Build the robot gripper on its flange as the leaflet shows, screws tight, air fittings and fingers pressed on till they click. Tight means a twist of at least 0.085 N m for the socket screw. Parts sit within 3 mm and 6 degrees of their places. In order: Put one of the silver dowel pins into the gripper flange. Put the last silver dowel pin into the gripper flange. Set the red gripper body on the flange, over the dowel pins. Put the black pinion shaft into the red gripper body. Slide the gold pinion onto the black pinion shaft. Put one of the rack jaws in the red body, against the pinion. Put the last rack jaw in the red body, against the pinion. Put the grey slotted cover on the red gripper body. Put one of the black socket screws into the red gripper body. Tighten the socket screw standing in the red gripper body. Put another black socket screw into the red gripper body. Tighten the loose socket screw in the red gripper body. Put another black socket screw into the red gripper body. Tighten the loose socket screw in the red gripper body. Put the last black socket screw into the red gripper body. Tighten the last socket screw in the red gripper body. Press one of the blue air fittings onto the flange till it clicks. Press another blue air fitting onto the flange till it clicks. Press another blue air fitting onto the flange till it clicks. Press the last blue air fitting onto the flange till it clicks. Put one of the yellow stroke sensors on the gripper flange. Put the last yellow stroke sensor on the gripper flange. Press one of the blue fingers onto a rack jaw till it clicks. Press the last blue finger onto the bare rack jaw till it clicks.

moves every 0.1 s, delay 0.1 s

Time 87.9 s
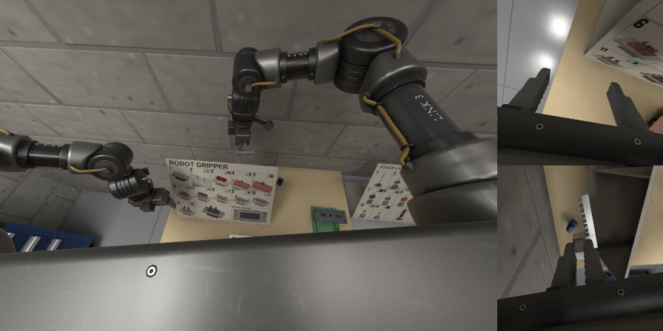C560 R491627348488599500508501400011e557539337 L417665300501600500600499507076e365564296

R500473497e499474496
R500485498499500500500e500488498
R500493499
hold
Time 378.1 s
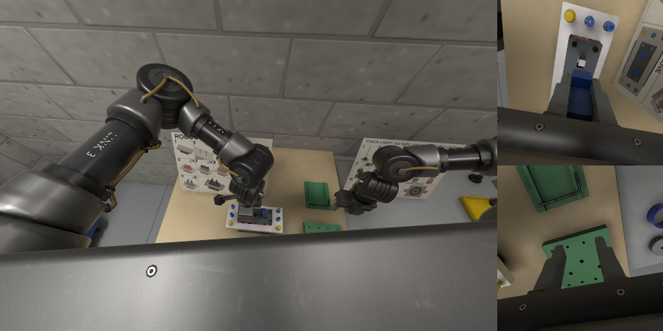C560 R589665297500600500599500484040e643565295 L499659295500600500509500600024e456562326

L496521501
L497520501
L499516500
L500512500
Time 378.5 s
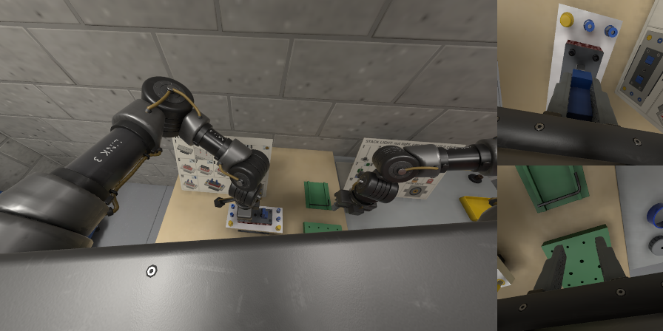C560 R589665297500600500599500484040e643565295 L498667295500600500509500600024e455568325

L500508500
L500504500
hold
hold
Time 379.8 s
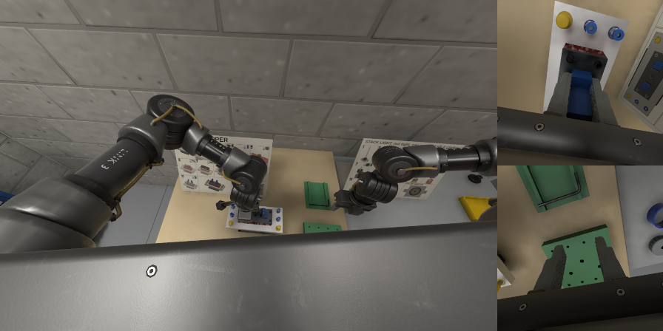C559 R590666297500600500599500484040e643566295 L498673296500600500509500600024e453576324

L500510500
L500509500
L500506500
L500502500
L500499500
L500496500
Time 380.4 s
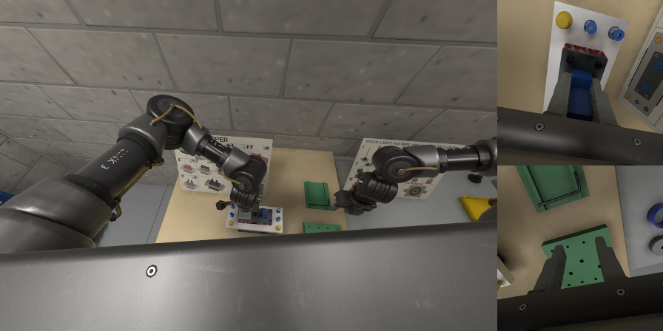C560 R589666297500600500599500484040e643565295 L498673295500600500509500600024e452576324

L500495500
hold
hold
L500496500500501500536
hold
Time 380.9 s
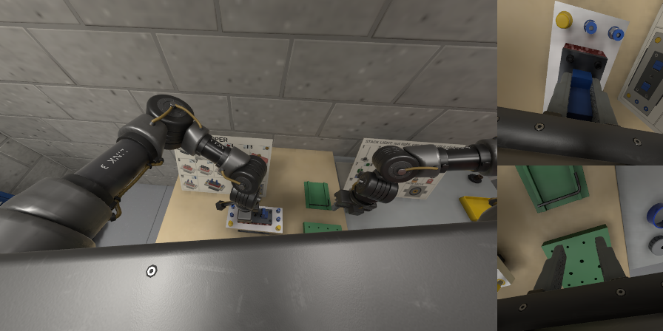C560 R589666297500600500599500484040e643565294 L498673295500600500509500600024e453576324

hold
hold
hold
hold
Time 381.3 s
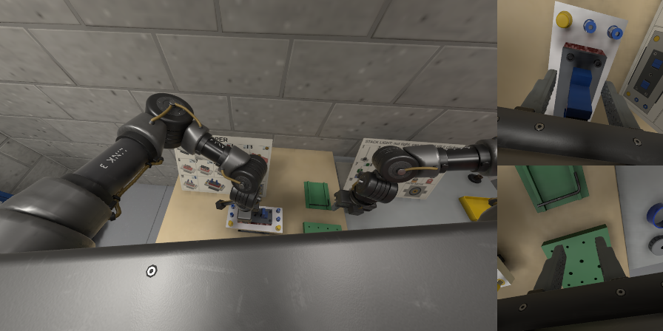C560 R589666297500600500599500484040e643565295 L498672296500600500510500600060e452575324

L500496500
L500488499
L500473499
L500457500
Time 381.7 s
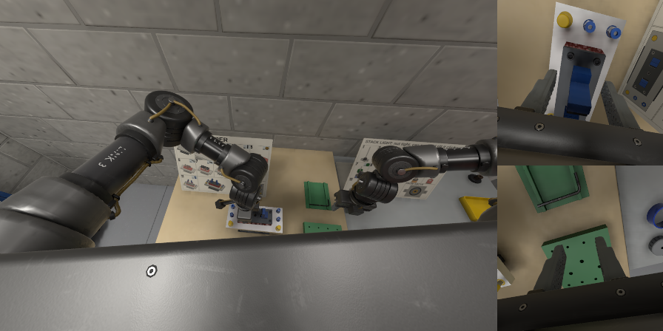C560 R589666297500600500599500484040e643565295 L498667295500600500510500600060e453572325

L496446500e503447508
L490444499e500437507
L476455497e487448506
L459474496e467472505
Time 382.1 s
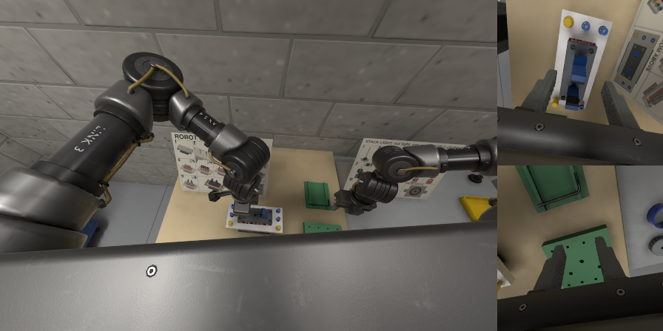C560 R589666297500600500599500484040e642566295 L494647295500600501510499600060e451551328

L444496496e453496506
L436512496e444510504
L438520496e442521499
L440524495e438526495
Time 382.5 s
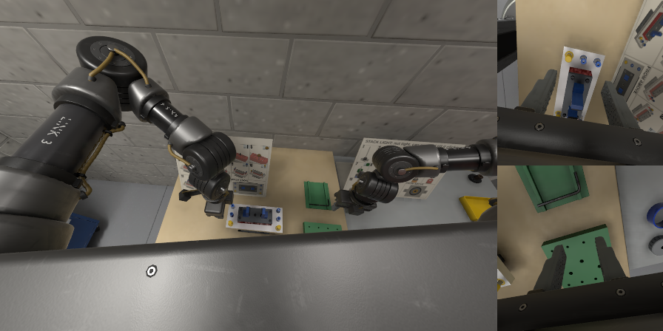C560 R590665297500600500599500484040e643565295 L472648293500600500510500600060e431552329

L448523495e441524492
L457520496
L471517497
L485514499e477519492
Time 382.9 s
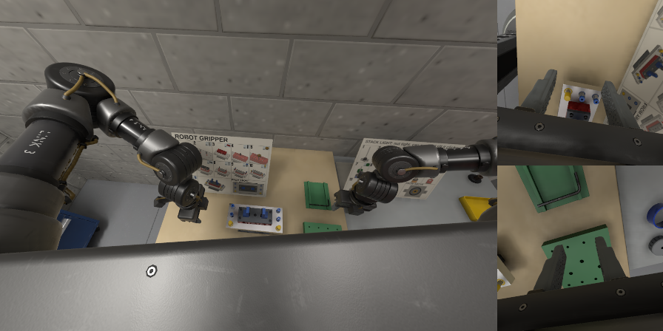C560 R590666297500600500599500484040e643565295 L455657292500600500509500600060e411561325

L495510500e489516495
hold
hold
L500500500
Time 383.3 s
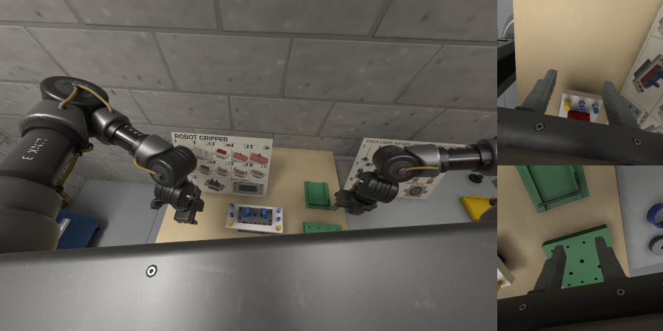C560 R589665297500600500599500484040e643565295 L453659292500600500510500600060e408565324

hold
hold
hold
hold
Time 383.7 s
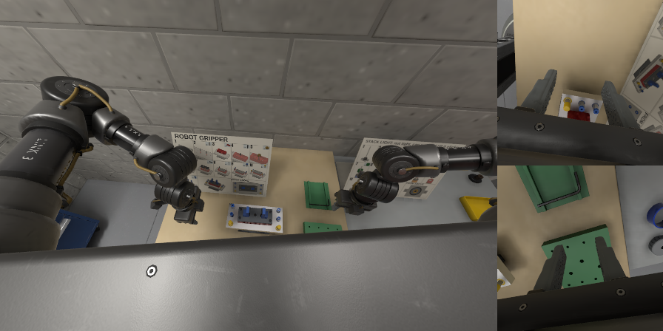C560 R589665297500600500599500484040e643565295 L453659292500600500510500600060e408565324

hold
hold
hold
hold
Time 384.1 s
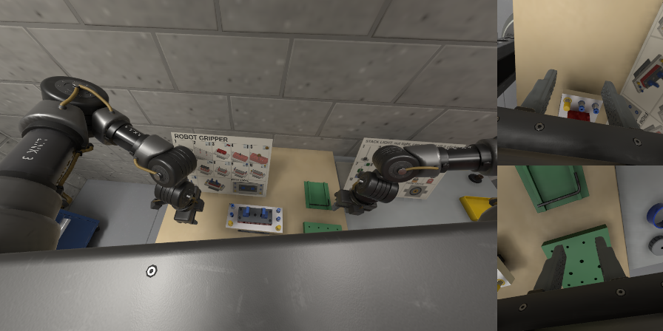C560 R589665297500600500599500484040e643565295 L453659292500600500510500600060e408565324

hold
hold
hold
hold
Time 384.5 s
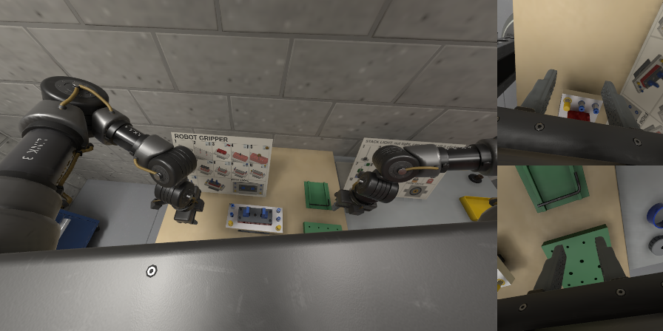C560 R589665297500600500599500484040e643565295 L453659292500600500510500600060e408565324

done
